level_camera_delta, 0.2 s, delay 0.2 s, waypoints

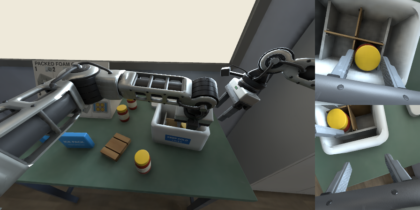R 247 286 307, -33 94 7, 22 0 98, 68. L 121 334 274, 7 94 33, 98 0 -21, 55. Base. Camera 439, 0 64 77, 100 0 0

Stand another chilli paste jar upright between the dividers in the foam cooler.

R500500500500500500500 L500493500500499500499 B500500500
